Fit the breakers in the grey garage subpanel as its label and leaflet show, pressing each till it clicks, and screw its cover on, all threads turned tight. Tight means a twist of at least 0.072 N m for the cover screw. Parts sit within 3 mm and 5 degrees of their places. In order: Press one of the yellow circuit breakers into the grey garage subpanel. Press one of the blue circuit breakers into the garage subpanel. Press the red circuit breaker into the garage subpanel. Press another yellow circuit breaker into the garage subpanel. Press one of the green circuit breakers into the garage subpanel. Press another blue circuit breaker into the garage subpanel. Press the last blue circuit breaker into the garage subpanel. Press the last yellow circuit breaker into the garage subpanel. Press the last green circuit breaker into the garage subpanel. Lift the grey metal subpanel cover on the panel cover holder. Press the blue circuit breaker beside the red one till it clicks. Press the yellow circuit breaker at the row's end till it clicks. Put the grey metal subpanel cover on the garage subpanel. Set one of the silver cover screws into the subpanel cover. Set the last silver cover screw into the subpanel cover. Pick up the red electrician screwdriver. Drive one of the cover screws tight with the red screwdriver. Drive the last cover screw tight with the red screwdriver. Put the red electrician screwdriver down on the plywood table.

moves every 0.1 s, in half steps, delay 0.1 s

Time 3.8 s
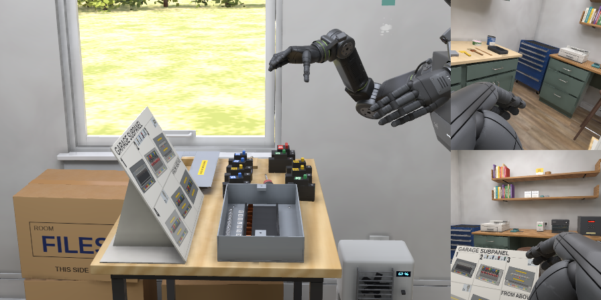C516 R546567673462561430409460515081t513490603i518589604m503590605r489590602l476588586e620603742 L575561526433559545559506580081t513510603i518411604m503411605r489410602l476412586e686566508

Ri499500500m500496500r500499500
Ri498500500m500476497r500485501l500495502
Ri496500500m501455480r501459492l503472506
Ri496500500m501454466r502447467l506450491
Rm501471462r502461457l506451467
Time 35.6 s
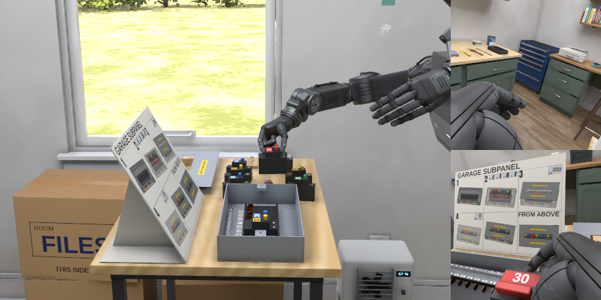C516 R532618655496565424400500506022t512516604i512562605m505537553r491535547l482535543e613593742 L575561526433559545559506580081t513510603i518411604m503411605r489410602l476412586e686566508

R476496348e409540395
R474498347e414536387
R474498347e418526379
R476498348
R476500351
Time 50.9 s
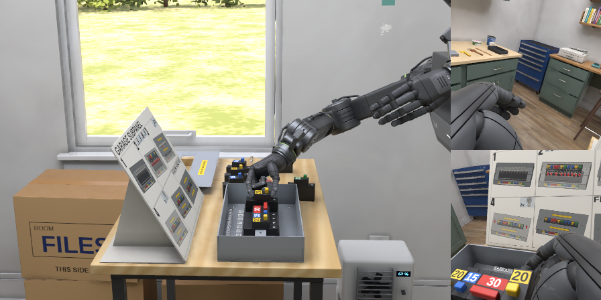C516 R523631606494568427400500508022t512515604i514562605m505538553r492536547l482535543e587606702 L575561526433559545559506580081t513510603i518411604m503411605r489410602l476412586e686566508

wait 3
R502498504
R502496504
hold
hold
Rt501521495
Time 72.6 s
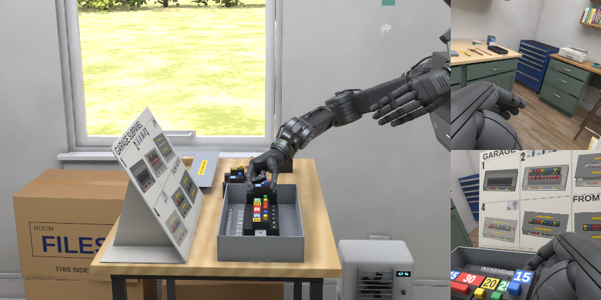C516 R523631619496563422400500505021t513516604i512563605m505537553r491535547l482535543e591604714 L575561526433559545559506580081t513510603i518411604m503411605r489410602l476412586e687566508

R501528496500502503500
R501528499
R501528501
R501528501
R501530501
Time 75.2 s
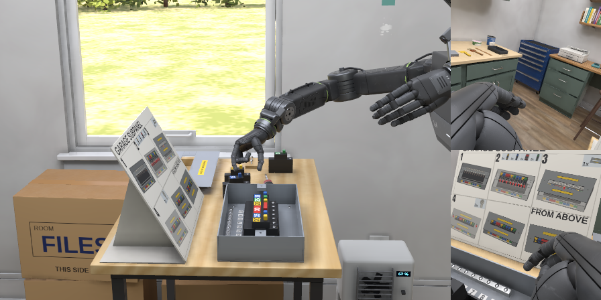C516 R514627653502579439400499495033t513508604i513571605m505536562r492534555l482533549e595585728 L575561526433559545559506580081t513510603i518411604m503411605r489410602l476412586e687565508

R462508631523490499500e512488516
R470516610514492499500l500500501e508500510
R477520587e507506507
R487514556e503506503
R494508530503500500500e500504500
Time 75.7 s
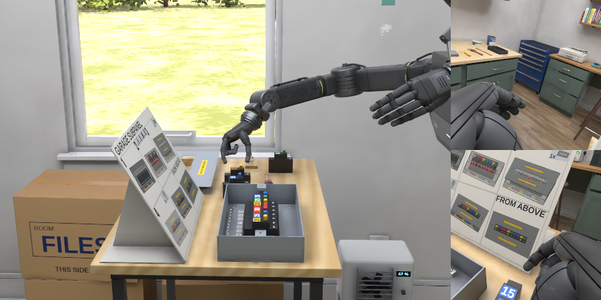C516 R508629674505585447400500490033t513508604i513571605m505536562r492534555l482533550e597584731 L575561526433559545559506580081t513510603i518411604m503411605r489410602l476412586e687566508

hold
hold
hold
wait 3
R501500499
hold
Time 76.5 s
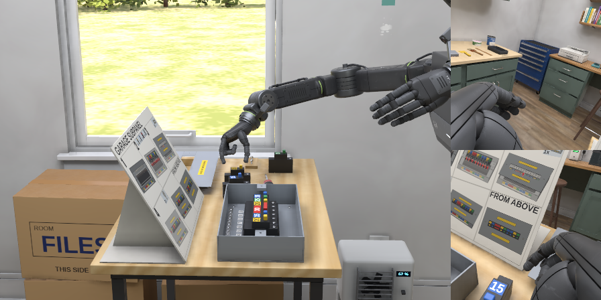C516 R507630675505585448400500490033t513508604i513571605m505536562r492534555l482533550e597585731 L575561526433559545559506580081t513510603i518411604m503411605r489410602l476412586e687566508

hold
hold
hold
R505510483
R507522469
R508536459
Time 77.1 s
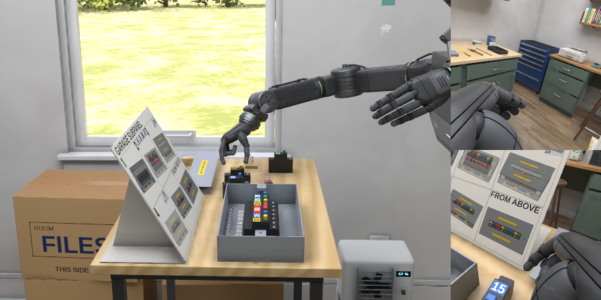C516 R508631673505585448400500490033t513508604i513571605m505536562r492534555l482533550e596585730 L575561526433559545559506580081t513510603i518411604m503411605r489410602l476412586e687566508

R507542460
R506546470501502501500
R505546480
R504534490
hold
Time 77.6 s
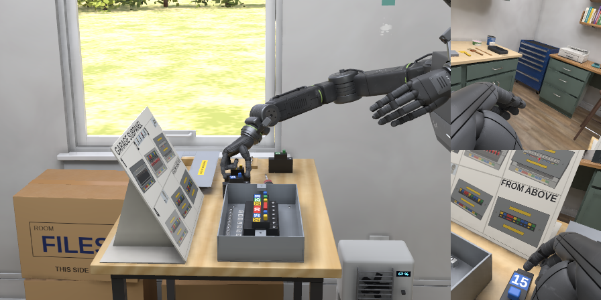C516 R508639667505585448400500491033t513508604i513571605m505536562r492534555l482533550e595588727 L575561526433559545559506580081t513510603i518411604m503411605r489410602l476412586e687566508

hold
hold
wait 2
Rt499506500i499495500
Rt499512500i499489500
Rt500508500i500491500
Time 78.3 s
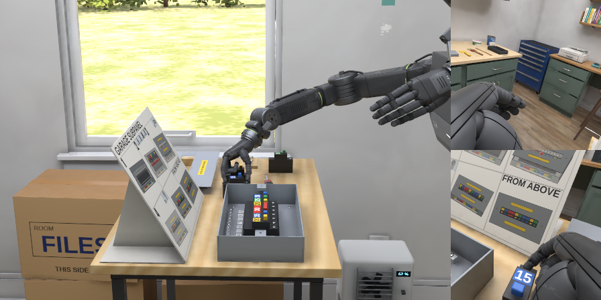C516 R508641667504586448400500491029t513510604i513568606m505536562r492534555l482533550e594589727 L575561526433559545559506580081t513510603i518411604m503411605r489410602l476412586e687566508

Rt501506499i501495499l500500499
Rt501512498i502488498m500500498r500500498l500500498
Rt501520495i502481495m500500497l501500498
Rt501520495i502480495r500500497l501500498
Rt502522495i502479495m500500497l501501498
Rm500500497r500500498
Rr500500498l500500498
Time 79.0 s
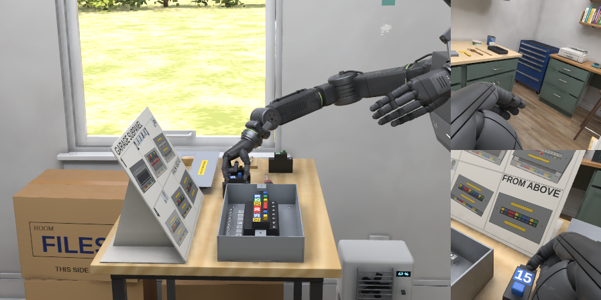C516 R508641667504586448400500491021t512516604i512563605m505537558r492534552l482534547e594589727 L575561526433559545559506580081t513510603i518411604m503411605r489410602l476412586e687566508

R501484501m500500497r500500498l500500498
R501458501
R503424500m500500498r500500498l500500498
R505394494e502448515
R513384474499502501500m500501498r500501498l500501498e498440511
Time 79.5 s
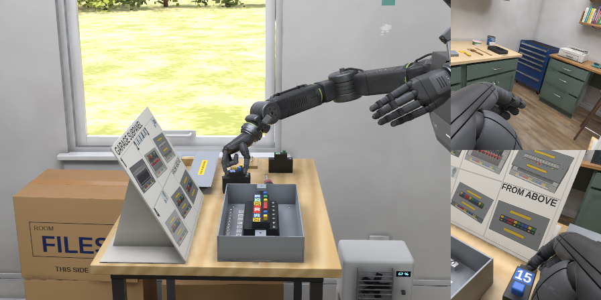C516 R508632667504586448400500491021t512517604i512564605m505537554r492534549l482533544e595585728 L574561526433559545559506580081t513510603i518411604m503411605r489410602l476412586e687566508

R524396444499506499500
R537424412499508499500
R545456387500512500500
R550478373500512500500r500501499l500501500
R553490367499514501500
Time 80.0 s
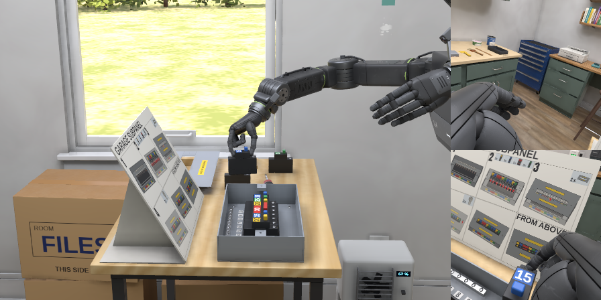C516 R513618653502586448400500496021t512517604i512564605m505538553r492535548l482534543e593578728 L575561526433559545559506580081t513510603i518411604m503411605r489410602l476412586e687565508

R550498373497512500500
R547504386497512500500e463506442
R539520406500510500500
R532540429500508500500
R520556454
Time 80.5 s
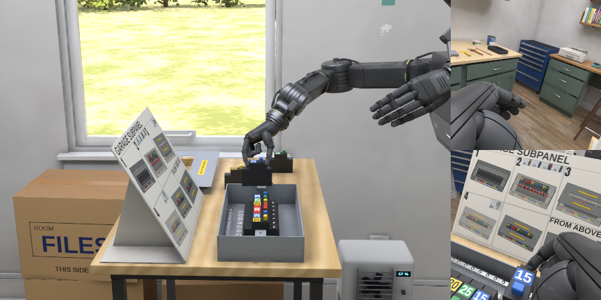C516 R522621629497585448400500505021t512517604i512564605m505538553r492536547l482535543e585579716 L575561526433559545559506580081t513510603i518411604m503411605r489410602l476412586e687566508

R513562474
R507554490
hold
hold
hold
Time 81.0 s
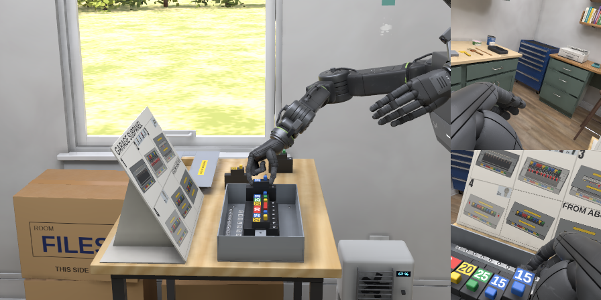C516 R523630625497585448400500506021t512517604i512564605m505538553r492536547l482535543e585585713 L575561526433559545559506580081t513510603i518411604m503411605r489410602l476412586e687566508

hold
hold
R504510498499500501500
R504522496
R503530494497500503500
R501530496
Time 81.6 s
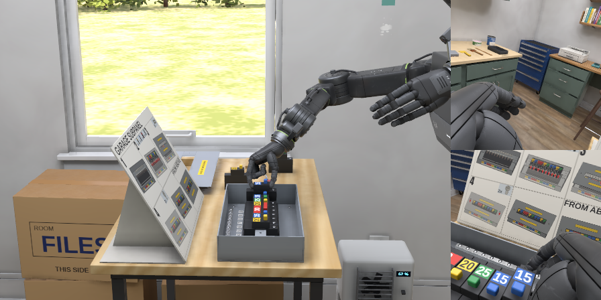C516 R524633624497585447400499506021t512517604i512564605m505538553r492536547l482535543e585587713 L575561526433559545559506580081t513510603i518411604m503411605r489410602l476412586e687566508

R503530497
R503530500e500514492
R501530501
R503532503
R501530501
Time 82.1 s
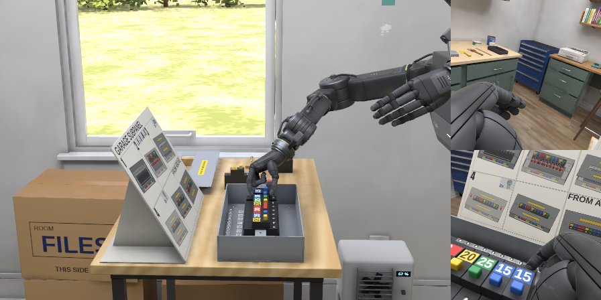C516 R524637624495584447400498506021t514517604i513563605m505538553r492536547l482535543e585590712 L575561526433559545559506580081t513510603i518411604m503411605r489410602l476412586e687565508

hold
hold
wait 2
R501508501t500511498i501489498
R501498501t500499500i500499500
R501496501i500501500
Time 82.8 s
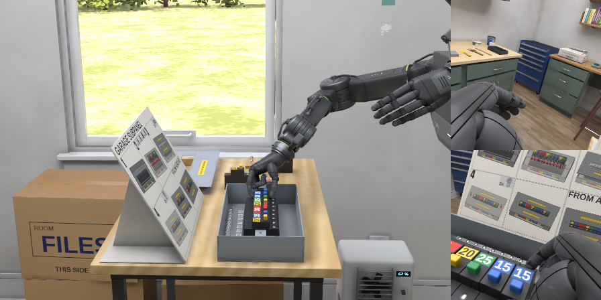C516 R524638624496584446400498505021t515517604i514564605m505538553r492536547l482535543e585590712 L575561526433559545559506580081t513510603i518411604m503411605r489410602l476412586e686566508

R501492501t500498500i500501500
R505474507t500498500i500502500
R504452517t500498500i500503500
R499436540t499493500i499506500m500499503r500500502l500498502
R492434566t498494500m500499506r500499503l500499502e518450552
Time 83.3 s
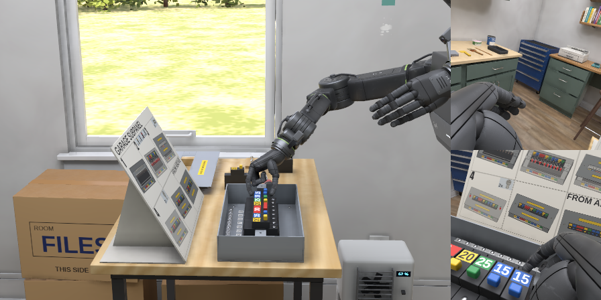C516 R524635625496585447400499506026t515514604i514567605m505538553r492536547l482535543e585589713 L574561526433559545559506580081t513510603i518411604m503411605r489410602l476412586e687566508

R484452598500498500500i499502500m500498506r500497504l500498504e529452564
R478470623m500500505r500499505
R474488639501496499500m500500504
R472494644t499500500m500501503l501500501
R469498647r500500502l501500501
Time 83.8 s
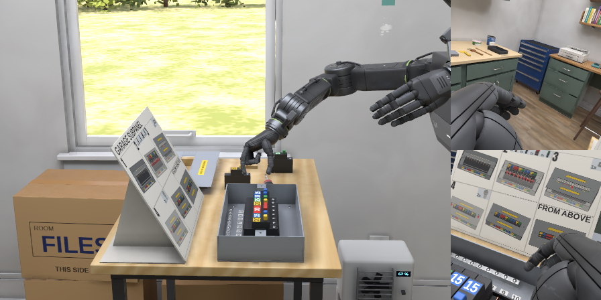C516 R520627646497585447400499504033t513508604i512571605m505536561r492534553l482533547e593580728 L575561526433559545559506580081t513510603i518411604m503411605r489410602l476412586e687566508

R470498649501498499500
R470498649l500500501e546486547
R470498649500496500500r500500501l500500502e540492539
R470504646e534498531
R473510637
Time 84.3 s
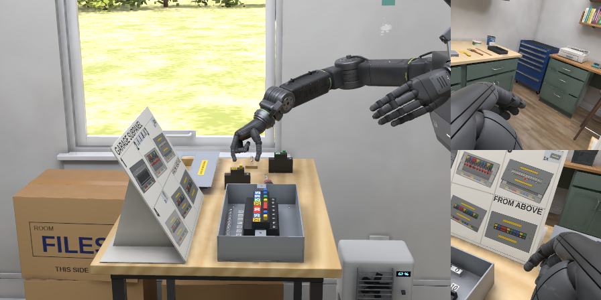C516 R515627671498585447400500503033t513508604i512571605m505537562r492534555l482533549e601578736 L575561526433559545559506580081t513510603i518411604m503411605r489410602l476412586e687565508

R477516614
R483520590
R491516557
hold
hold
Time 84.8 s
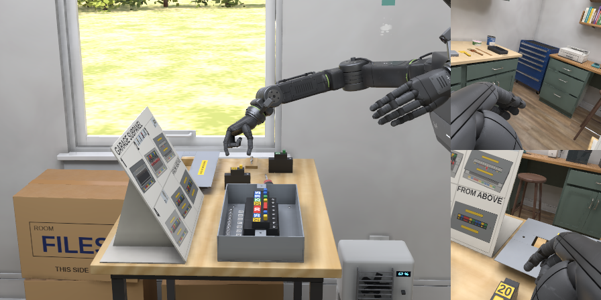C516 R510630694499585447400500502033t513508604i512571605m505537562r492534555l482533550e604581739 L575561526433559545559506580081t513510603i518411604m503411605r489410602l476412586e687566508

hold
hold
hold
R501512484
R500524467501500499500
R501538457
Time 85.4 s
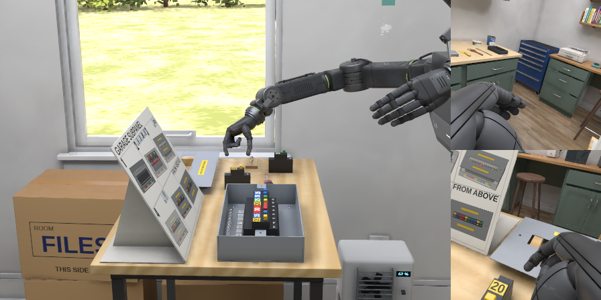C516 R510630694499585447400500502033t513508604i512571605m505537562r492534555l482533550e604581739 L575561526433559545559506580081t513510603i518411604m503411605r489410602l476412586e687566508

R501544460
R501546469
R502544480
R502532489
R503518497
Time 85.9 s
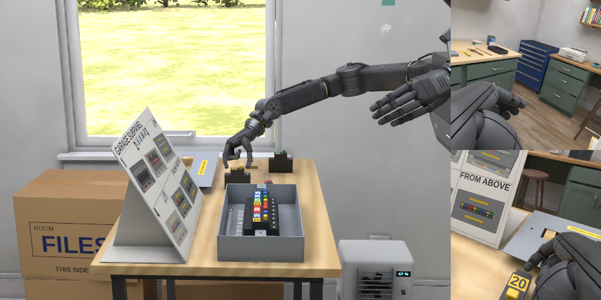C516 R510639687499585448400500502033t513508604i512571605m505537562r492534555l482533550e601585735 L575561526433559545559506580081t513510603i518411604m503411605r489410602l476412586e687566508

hold
hold
hold
Rt500503500i500498500
Rt500509500i500492500
Rt500512500i500488500
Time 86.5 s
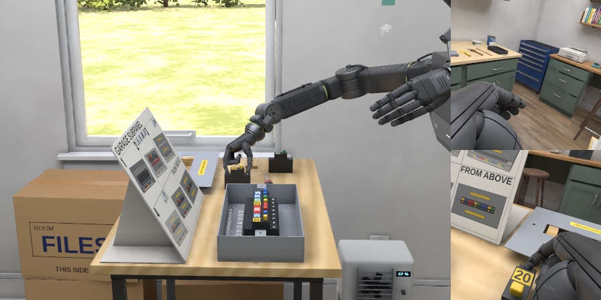C516 R510641687499585448400500502029t513511604i512568606m505537562r492534555l482533550e601586735 L575561526433559545559506580081t513510603i518411604m503411605r489410602l476412586e687566508

Rt500504500i500497500
Rt500510498i501491498m500500498r500500498l500500499
Rt501517496i502483496m500500497l500500498
Rt502521495i503480495r500500497l501500498
Rt502522495i503479495m500500497l501500498
Rt502521495m500500497r500500498l501500498
Rr500500498l500500498
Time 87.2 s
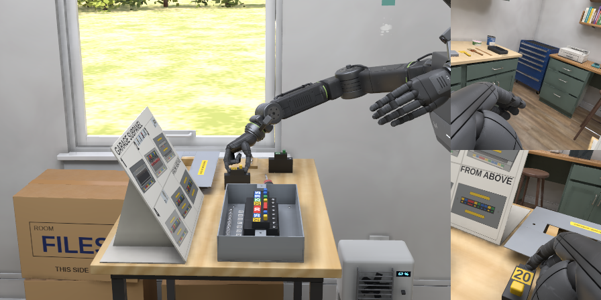C516 R510641687499585448400500502021t513517604i514563605m505537558r492534552l483533547e601586735 L575561526433559545559506580081t513510603i518411604m503411605r489410602l476412586e687566508

R503494500m500500497r500500498l500500498
R503472500
R501442499m500500498r500500498l500500498e503468508
R503406494m500500498r500500498
R506382484
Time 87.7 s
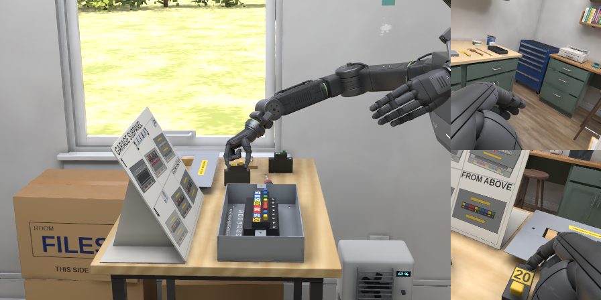C516 R510634686499585448400500502021t512516604i514563605m505537554r492534549l482533544e602582736 L574561526433559545559506580081t513510603i518411604m503411605r489410602l476412586e687566508

R515388454501502501500
R524410420t503521495m500501499r499501499l500501499
R531444388500502500500
R536470371500502500500e470476473
R539488362e461484462
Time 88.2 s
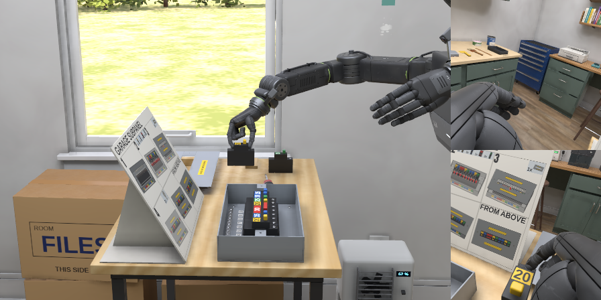C516 R513619671498586449400500503021t513516604i514563605m505538553r491534548l482534543e600574735 L575561526433559545559506580081t513510603i518411604m503411605r489410602l476412586e687566508

R538496359500502500500r500501499l500501499e457488455
R540498358
R540498361497502500500
R536504374
R531512391497502500500
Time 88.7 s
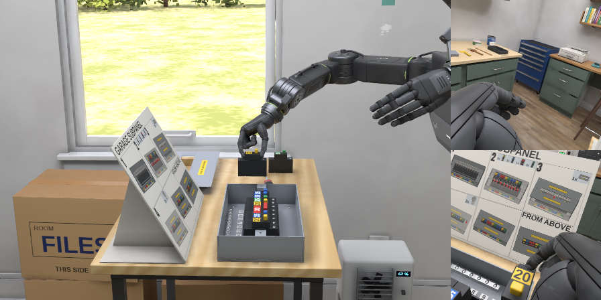C516 R520619644498586449400500505021t513516604i514563605m505538553r492535547l482535542e591574726 L575561526433559545559506580081t513510603i518411604m503411605r489410602l476412586e686566508

R526532415
R518550438e477530460
R514562464e484532470
R508562483
R505544494
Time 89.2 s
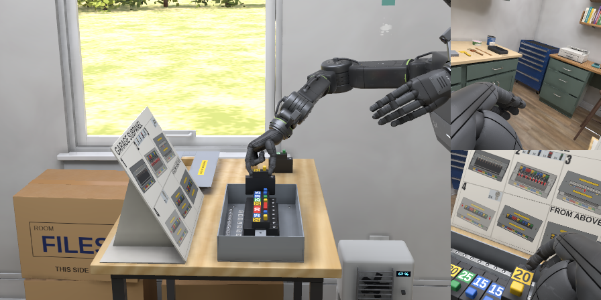C516 R524628631498585448400500505021t513516604i514563605m505538553r492535547l482535542e586579718 L575561526433559545559506580081t513510603i518411604m503411605r489410602l476412586e687565508

hold
hold
R503502503t503521494r500501500
hold
hold
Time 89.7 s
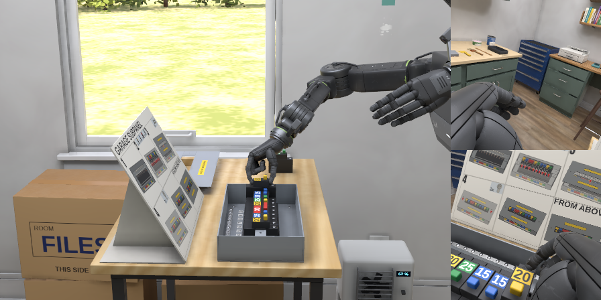C516 R524631631497585448400500505021t513517604i514563605m505538553r492536547l482535542e586581717 L575561526433559545559506580081t513510603i518411604m503411605r489410602l476412586e687565508

hold
hold
R501498501501502501500
R503498503
hold
R503498503500500500500
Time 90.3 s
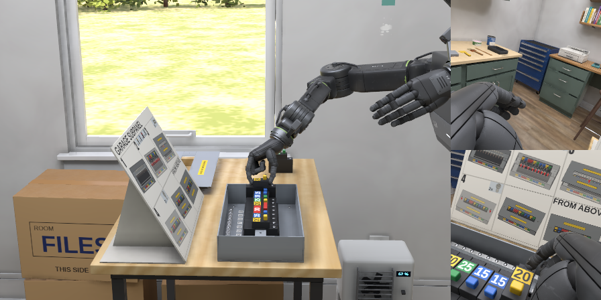C516 R524631631497586448400500506021t514517604i514564605m505538553r492536547l482535542e586581717 L575561526433559545559506580081t513510603i518411604m503411605r489410602l476412586e687565508

hold
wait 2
R503508500
R504518498500498503500
R504526498
R504526498
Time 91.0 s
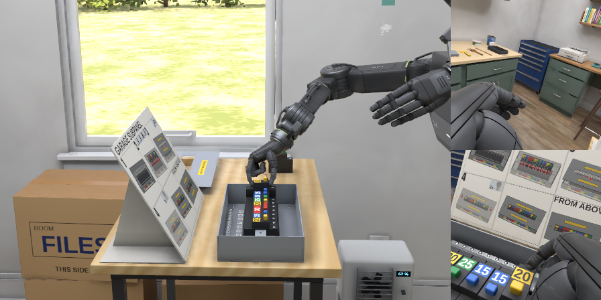C516 R524633631497586449400499505021t514517604i514564605m505538553r492536547l482535542e586583717 L575561526433559545559506580081t513510603i518411604m503411605r489410602l476412586e687565508

R503528500
R503528500
R501528501
R501530501
R501528501
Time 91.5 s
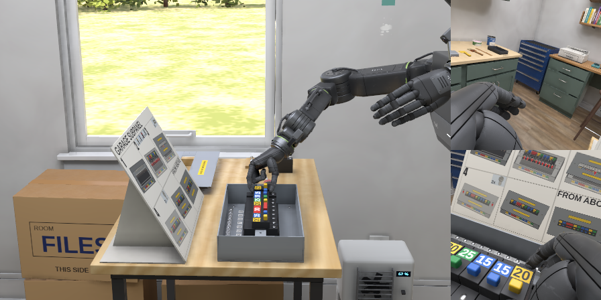C516 R524637631496585448400498505021t516517604i514564605m505538553r492536547l482535542e587586717 L575561526433559545559506580081t513510603i518411604m503411605r489410602l476412586e687565508

hold
Rt498520495
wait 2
R501506501t499511498i500489498
R501498501t501500500i500499500
R501496501t500499500i500501500
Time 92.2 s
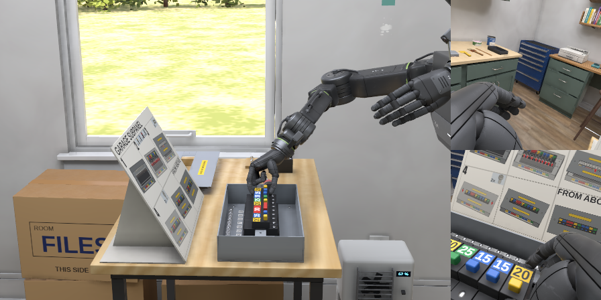C516 R524638631496585448400498505022t516517604i514564605m505538553r492536547l482535542e587586717 L575561526433559545559506580081t513510603i518411604m503411605r489410602l476412586e687565508

R500492503t500498500i500501500
R502474507t500498500i500502500e500478508
R505454515t500498500i500503500e502466515
R507436536t499493500i500506500m500499503r500500501l500499503e511452532
R513432560t498494500i499504500m500500505r500498505
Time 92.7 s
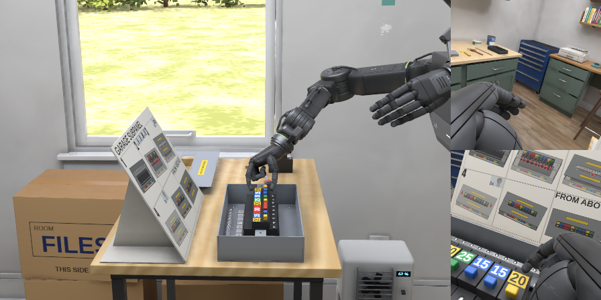C516 R524633633496586448400499505028t516512604i514568605m505538553r492536547l482535543e587582719 L575561526433559545559506580081t513510603i518411604m503411605r489410602l476412586e687566508

R519448593t497496500m500500505r500499504l500498505
R524470616497500500500m500500505l500499503
R529486635i499500500m500500504r500498503
R531496641t499500500m500499504r500498503l501500501e586484589
R533498646499500499500r500499503l501500501e592480583
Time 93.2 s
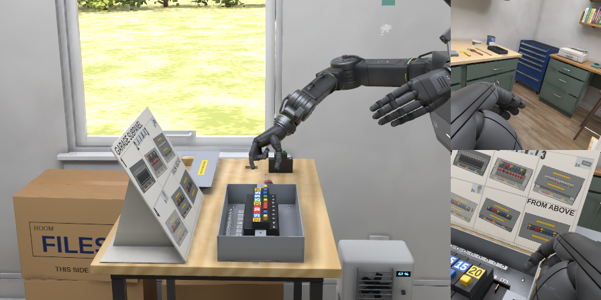C516 R528626654496585448400498506033t513508604i513570605m505537561r492533553l482533547e599577735 L575561526433559545560506580081t513510603i518411604m503411605r489410602l476412586e687565508

R533500646499500499500l501500501e597480577
R533500646497500497500l500500501e595482568
R533500646r500501501l500500502e595484559
R531500644
R531498644497500500500
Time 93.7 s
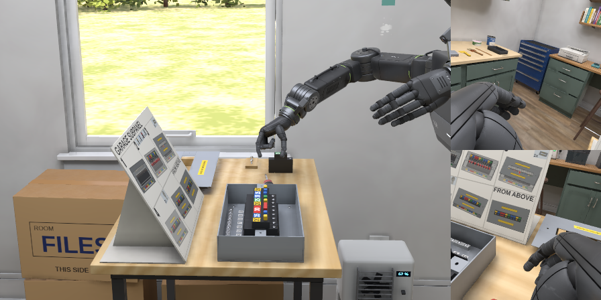C516 R534626682497584447400500505033t513508604i513570605m505536562r492534555l482533550e618574748 L575561526433559545559506580081t513510603i518411604m503411605r489410602l476412586e687566508

R531498644
R533498646
R533500646499500499500
R531500644
R531506639
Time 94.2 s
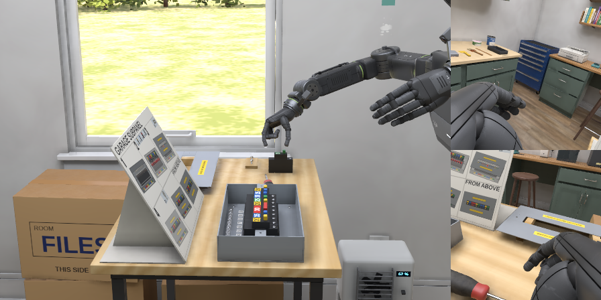C516 R540626711497584445400500506033t513508604i513570605m505536562r492534556l482533550e635574754 L575561526433559545559506580081t513510603i518411604m503411605r489410602l476412586e686566508

R529510632499500501500
R525516609
R520518585
R512514552
R507508528
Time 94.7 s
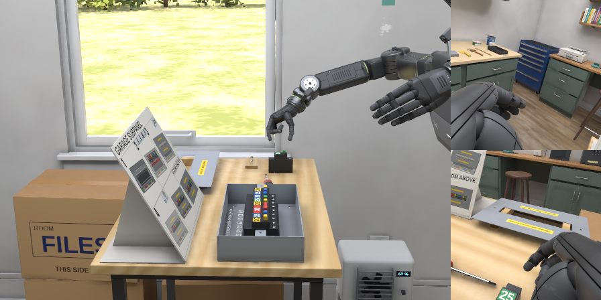C516 R545629731496583445400500506033t513508604i513570605m505536562r492534556l482533550e641575755 L575561527433559545559506580081t513510603i518411604m503411605r489410602l476412586e686566508

hold
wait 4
R501500499
R501500496
hold
hold
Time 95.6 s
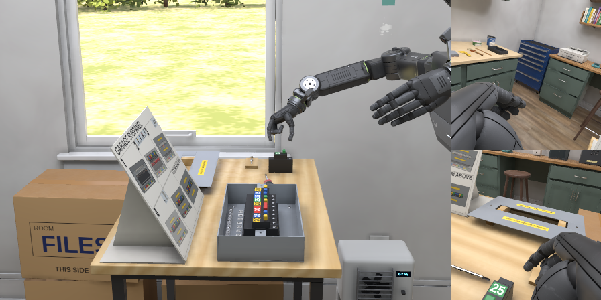C516 R545630733496583445400500506033t513508604i513570605m505536562r492534556l482533550e641575755 L575561526433559545559506580081t513510603i518411604m503411605r489410602l476412586e686566508

hold
hold
R502512483
R501524469500502500500
R501538457
R501544460
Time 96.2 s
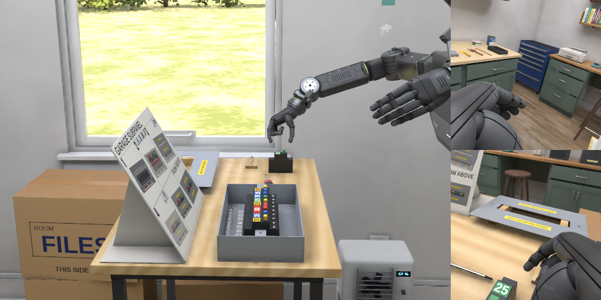C516 R545632730496583445400500506033t513508604i513570605m505536562r492534556l482533550e641576755 L575561526433559545559506580081t513510603i518411604m503411605r489410602l476412586e686566508

R500548470
R502546480
R502532489500500500500
R503518494
hold
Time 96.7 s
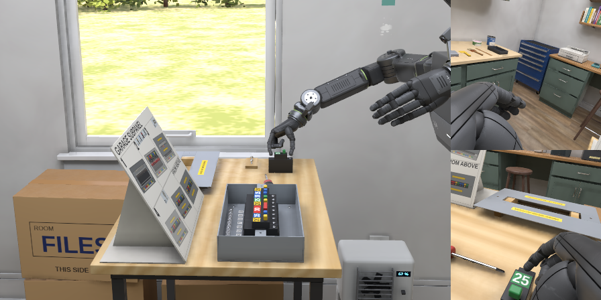C516 R545640725496583445400500507033t513508604i513570605m505536562r492534556l482533550e639577755 L575561526433559545559506580081t513510603i518411604m503411605r489410602l476412586e686566508

hold
hold
Rt500504500i500497500
Rt500509500i500492500
Rt500502500i500496500
Rt500507500i500494500m500500499r500500499l500500499
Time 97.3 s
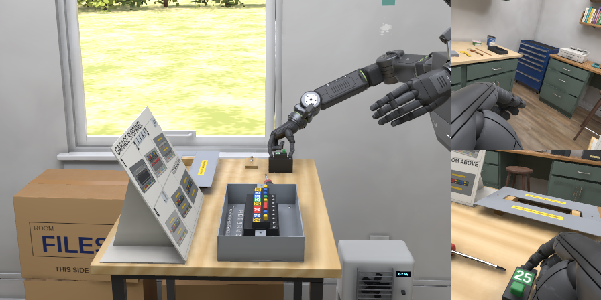C516 R545641724496583445400500507026t513513604i513566605m505536562r492534556l482533550e638578755 L575561526433559545559506580081t513510603i518411604m503411605r489410602l476412586e686566508

Rt500513498i501487498m500500497r500500497l500500498
Rt501522495i502479495l501500498
Rm500500497l501500498
Rt502522495i503479495m500500497r500500498l501500498
Rr500500498
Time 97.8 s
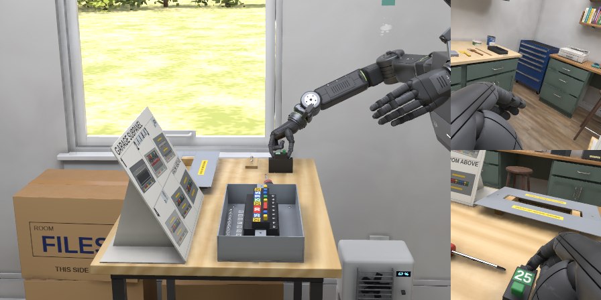C516 R545641724496583445400500507021t513516604i513563605m505536558r492534552l483533547e638578755 L575561526433559545559506580081t513510603i518411604m503411605r489410602l476412586e686566508

Rm500500497r500500498l500500498
R501494501i502479494r500500498l500500498
R500472500
R501442499i501478494m500500498r500500498l500500498
R500406494500500500500
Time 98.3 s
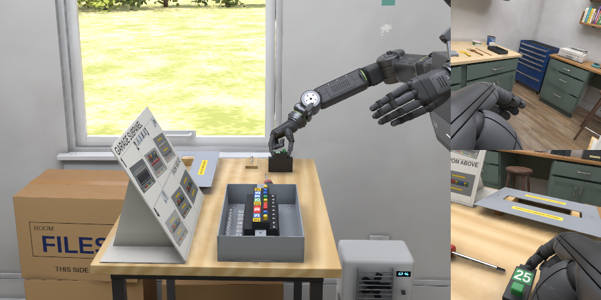C516 R544638724496583445400500507021t513516604i513563605m505537555r492534550l482533545e639577755 L575561527433559545559506580081t513510603i518411604m503411605r489410602l476412586e686566508

R499384486
R492390455m500501499r500501499l500501499
R483410423e483478498 Le499500501
R475442391
R470468373
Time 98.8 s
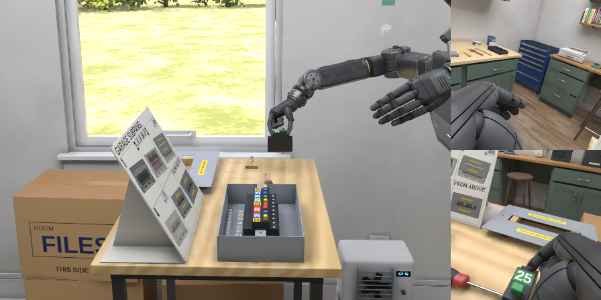C516 R542619715496583445400500507021t513516604i512563605m505537553r492535548l482534543e639573755 L575561526433559545559506580081t513510603i518411604m503411605r489410602l476412586e686566508

R471486363m500500499r499501499l500501499
R469494359
R470496357
R470498357e406494464
R470498357e403492455
